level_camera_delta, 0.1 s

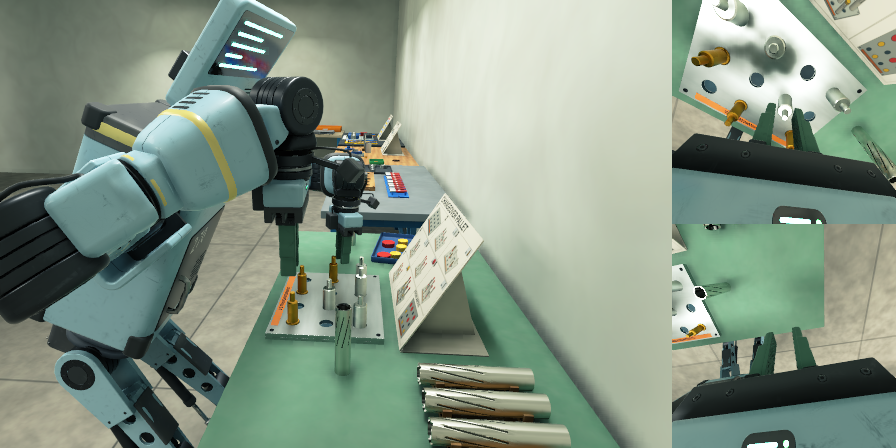R -60 226 552, 1 100 0, -1 0 -100, 24. L 22 396 1010, -5 100 -1, 35 0 -94, 24. Base. Camera 542, 0 29 96, 100 -2 0

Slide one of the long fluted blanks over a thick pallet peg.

R500500500 L500500500 B508473521
